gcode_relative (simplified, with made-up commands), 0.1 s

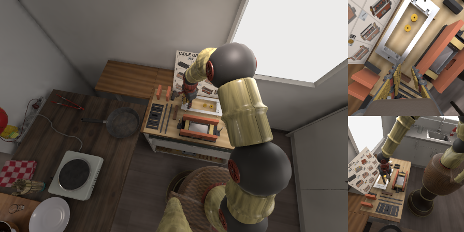R 526 310 137, 0 -1 -100, -69 -73 1, 32. Base. Camera 35 218 1047, 38 14 -91, 36 -93 0

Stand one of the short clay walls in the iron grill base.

G91 G1 X7.7 Y20.1 Z-0.2 A0.0 B-0.1 C6.5 S31.8
